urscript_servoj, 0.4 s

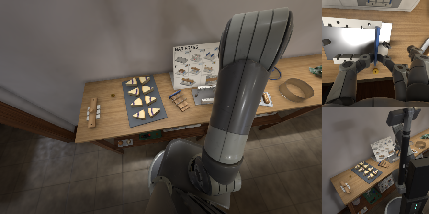R joints -29 31 -39 113 16 43 26, 584 -51 79, 12 -6 -99, 44 -89 11, 1, tips 0 -14 175, 30 95 176, 0 10 178, -30 95 176. Torso joints 785. Base. Camera 1 179 755, 44 16 -88, 34 -94 0
servoj([-0.5014, 0.5461, -0.6885, 1.9751, 0.2818, 0.7576, 0.4457])
rq_move(254)
set_thumb([0.000, -0.014, 0.175])
set_index([0.030, 0.095, 0.176])
set_middle([0.000, 0.010, 0.178])
set_ring([-0.030, 0.095, 0.176])
set_torso([0.785])
set_base([0.000, 0.000, 0.0000])

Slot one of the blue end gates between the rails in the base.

servoj([-0.5299, 0.6284, -0.7193, 1.8625, 0.1517, 0.9394, 0.4740])
set_thumb([0.000, -0.007, 0.173])
set_index([0.030, 0.096, 0.176])
set_middle([0.000, -0.001, 0.172])
set_base([0.000, 0.000, -0.0001])
